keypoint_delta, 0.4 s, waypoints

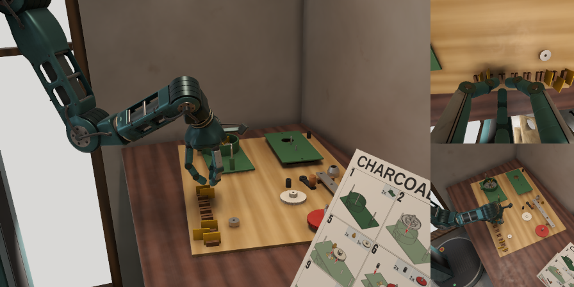R -40 479 989, 3 100 1, -44 2 -90, 13, tips 0 -15 152, 13 7 152, -13 7 152. Base. Camera 562, -2 37 93, 100 5 0

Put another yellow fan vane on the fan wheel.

R489514384511501489480500504t500500500i500500500m500500500 B500500500
